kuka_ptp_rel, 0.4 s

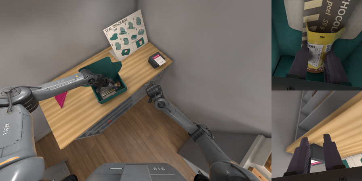R joints 19 23 -48 112 19 -91 31, 512 -125 125, 54 -12 -83, 4 99 -12, 26. L joints 77 42 -111 86 -37 -1 74, 549 186 37, 22 -35 -91, 85 53 0, 30. Torso joints 529. Base. Head 0 69. Camera 216 0 776, 36 0 -93, 0 -100 0

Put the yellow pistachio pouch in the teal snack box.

L: GRIP(75.4)
